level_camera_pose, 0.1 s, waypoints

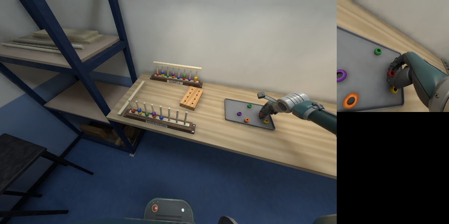R 554 519 421, 1 100 0, 59 0 81, 17, tips 15 28 125, 24 60 126, 7 60 126, -10 40 66, -22 39 60. Base. Camera 1419, 0 76 65, 100 0 0
R639630355501600500559500581017t500500500i500500500m500500500r500500500l500500500 B500500500

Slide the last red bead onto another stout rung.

R639628355501600500559500581000t501512497i499495498m499498498r500500497l501501498 B500501500
